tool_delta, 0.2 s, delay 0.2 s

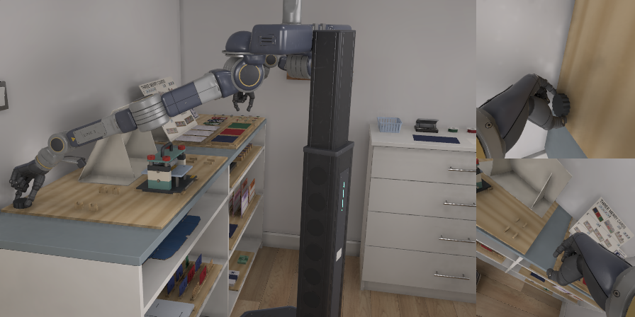R 25 356 2044, 1 100 0, -98 1 20, 17, tips 15 25 124, 15 69 125, 6 43 74, -10 40 66, -22 39 60. L -660 540 1420, -34 87 -37, 73 0 -68, 36, tips 15 -12 125, 15 -82 126, 6 -43 74, -10 -40 66, -21 -39 59. Base. Camera 569, 0 27 96, 100 -1 0

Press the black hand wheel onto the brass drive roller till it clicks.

R500500500500500500499t500500500i500500500m500500500r500500499l500500500 L502501503500500500489t501491499i501513499m500500499r500500499l500500499 B500500500
